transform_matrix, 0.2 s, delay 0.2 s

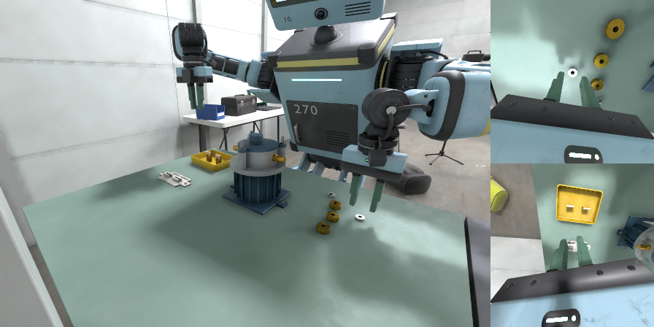R 429 -297 222, -1 0 -100, -30 95 0, 18. L 414 252 47, 1 0 -100, 0 -100 0, 31. Base. Camera 915 335 311, -71 -61 -36, -65 76 -1
right matrix: -0.954 -0.300 -0.005 0.429 -0.300 0.954 -0.001 -0.297 0.005 0.001 -1.000 0.222; gripper: 0.018
left matrix: 1.000 0.004 0.007 0.414 0.004 -1.000 -0.005 0.252 0.007 0.005 -1.000 0.047; gripper: 0.031
base: 0.000 0.000 0.000

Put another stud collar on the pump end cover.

right matrix: -0.954 -0.300 -0.006 0.429 -0.300 0.954 -0.001 -0.297 0.006 0.001 -1.000 0.221
left matrix: 1.000 0.004 0.007 0.415 0.004 -1.000 -0.005 0.250 0.007 0.005 -1.000 0.034
